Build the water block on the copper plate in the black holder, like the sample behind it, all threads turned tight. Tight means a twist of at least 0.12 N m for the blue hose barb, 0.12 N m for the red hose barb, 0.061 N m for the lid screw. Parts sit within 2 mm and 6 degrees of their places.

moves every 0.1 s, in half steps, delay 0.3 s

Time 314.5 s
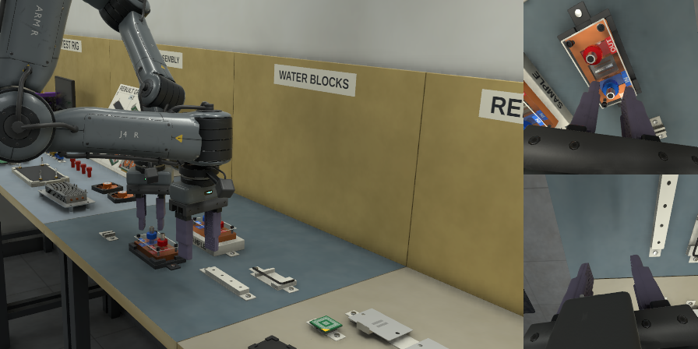C514 R478599498500600500570500571051e420534448 L446607558501600500400501498029e422491612

L486428485
L482440481
L483456483
L489472488
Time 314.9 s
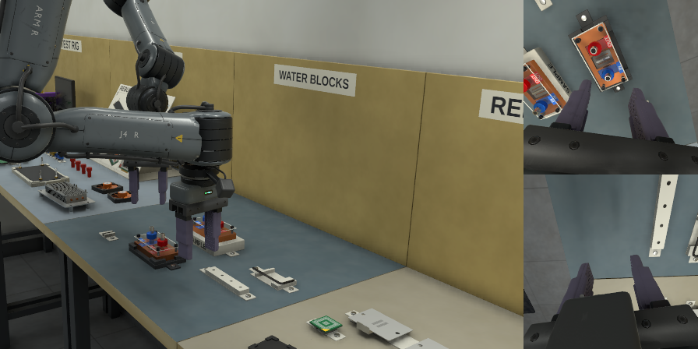C514 R478599498500600500570500571051e420534448 L444591556501600499400501498050e423483617

L495486493
hold
hold
hold
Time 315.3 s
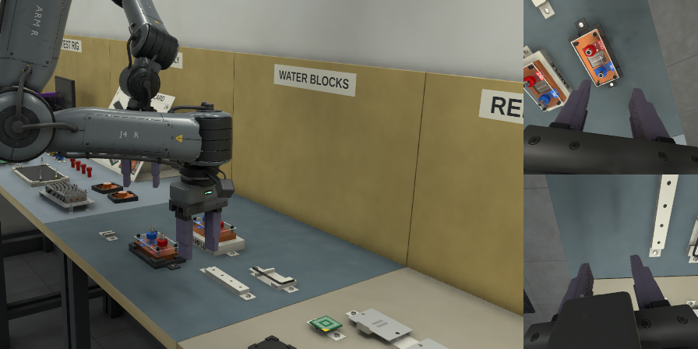C514 R478599498500600500570500571051e420534448 L441584554500600499400500498050e424480617

hold
hold
hold
hold
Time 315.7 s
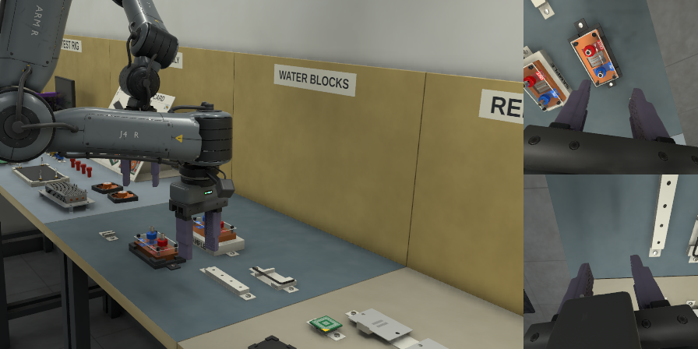C514 R478599498500600500570500571051e420534448 L441584554500600499400500498050e424480617

hold
hold
hold
hold
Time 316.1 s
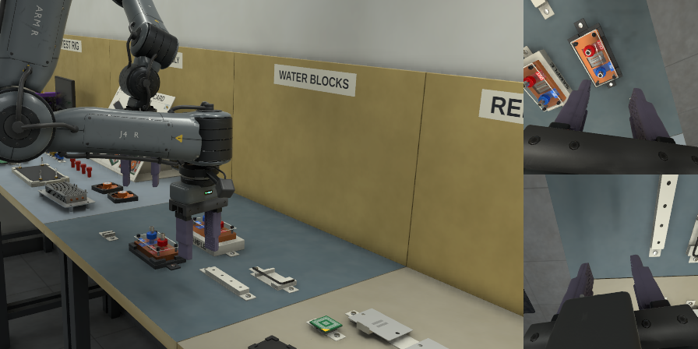C514 R478599498500600500570500571051e420534448 L441584554500600499400500498050e424480617

done
